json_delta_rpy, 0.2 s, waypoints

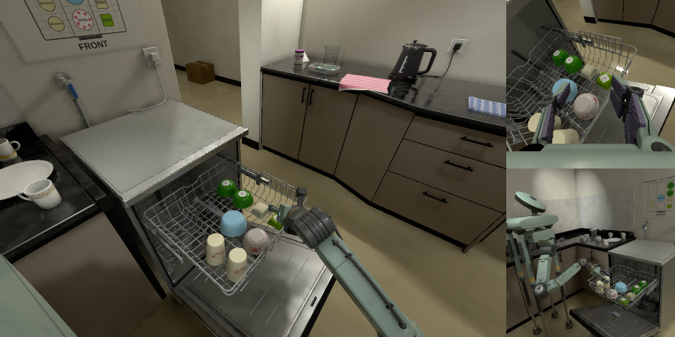R 685 210 783, 56 51 -65, 45 -85 -28, 68. Base. Head 32 39. Camera 229 45 1344, 66 41 -63, 52 -85 0

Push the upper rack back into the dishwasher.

{"arm": {"position": {"x": -14.4, "y": -20.6, "z": -21.0}, "rotation": {"roll": 10.1, "pitch": 12.3, "yaw": -1.4}, "grip": 0.42}, "base": {"forward": -0.1, "left": 0.1, "turn_left": 0.0}}
